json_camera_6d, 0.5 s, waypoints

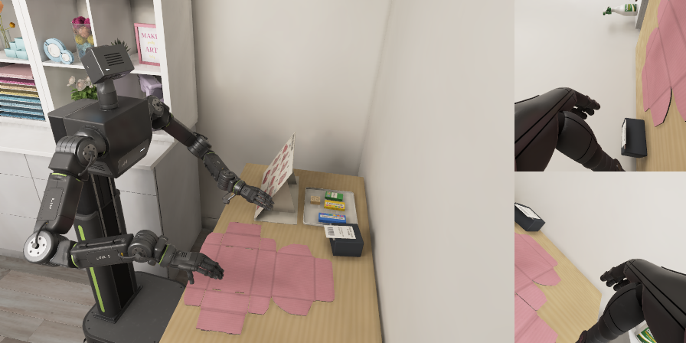R -149 306 1037, 44 81 40, 90 -36 -25, 81, tips 13 -10 103, 18 89 104, 3 90 105, -11 90 102, -24 88 86. L 33 143 1452, 81 53 26, -30 -2 95, 81, tips 13 10 103, 18 -89 104, 3 -90 105, -11 -90 102, -24 -88 86. Base. Camera 979, 3 -87 -50
{"right": {"position": [-0.149, 0.306, 1.037], "rotation": [0.058, -0.466, 0.883, 0.897, -0.363, -0.250], "gripper": 0.081, "thumb": [0.013, -0.010, 0.103], "index": [0.018, 0.089, 0.104], "middle": [0.003, 0.090, 0.105], "ring": [-0.011, 0.090, 0.102], "little": [-0.024, 0.088, 0.086]}, "left": {"position": [0.033, 0.143, 1.452], "rotation": [-0.511, 0.848, -0.144, -0.298, -0.018, 0.954], "gripper": 0.081, "thumb": [0.013, 0.010, 0.103], "index": [0.018, -0.089, 0.104], "middle": [0.003, -0.090, 0.105], "ring": [-0.011, -0.090, 0.102], "little": [-0.024, -0.088, 0.086]}, "base": [0.000, 0.000, 0.000]}

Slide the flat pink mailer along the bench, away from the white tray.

{"right": {"position": [-0.078, 0.386, 1.085], "rotation": [-0.030, -0.462, 0.886, 0.997, -0.076, -0.006], "gripper": 0.059, "thumb": [0.013, 0.007, 0.105], "index": [0.018, 0.074, 0.105], "middle": [0.003, 0.077, 0.105], "ring": [-0.010, 0.073, 0.102], "little": [-0.023, 0.075, 0.091]}, "left": {"position": [0.027, 0.165, 1.462], "rotation": [-0.592, 0.724, -0.354, -0.578, -0.075, 0.813], "gripper": 0.062, "thumb": [0.013, -0.007, 0.105], "index": [0.018, -0.077, 0.105], "middle": [0.003, -0.077, 0.105], "ring": [-0.010, -0.074, 0.102], "little": [-0.023, -0.075, 0.091]}, "base": [0.000, 0.000, 0.000]}
